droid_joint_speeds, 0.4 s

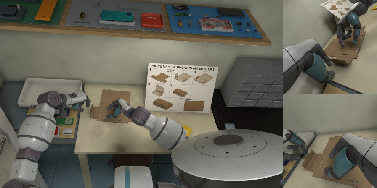R joints 59 10 -60 97 15 -56 87, 682 288 32, 1 70 -71, 100 -3 -2, 20, tips 21 30 153, 22 87 155, 9 54 93. L joints 36 53 -8 92 91 -60 -48, 703 433 41, 19 -19 -96, -66 70 -27, 8, tips 22 -38 153, 24 -78 155, 9 -54 93. Torso joints 489. Base. Camera -101 236 1122, 65 -10 -75, -2 -99 11

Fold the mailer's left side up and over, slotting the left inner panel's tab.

[-0.04, 0.01, 0.00, -0.05, -0.02, 0.07, -0.02, 0.83, 0.000, 0.000, 0.000, 0.000, 0.000, 0.000, 0.000, 0.000, 0.000, 0.07, 0.01, -0.08, 0.01, -0.09, -0.05, 0.10, 0.94, 0.000, 0.000, 0.000, 0.000, 0.000, 0.000, 0.000, 0.000, 0.000, 0.000, 0.000, 0.000, 0.000]
